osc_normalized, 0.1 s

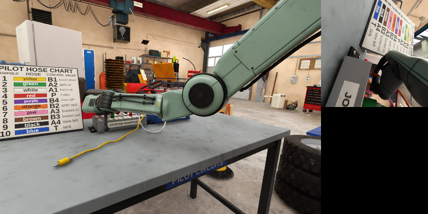R 906 108 925, 65 -66 -37, 74 65 15, 0, tips 20 44 128, 25 71 130, 8 54 75, -13 52 67. Camera 133 435 1100, 71 -68 -18, -69 -73 4

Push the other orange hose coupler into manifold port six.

[0.000, 0.001, -0.015, 0.014, -0.011, 0.000, 1.00, -0.018, -0.001, -0.002, 0.000, 0.000, 0.000, 0.000, 0.000, 0.000, 0.000, 0.000, 0.000]
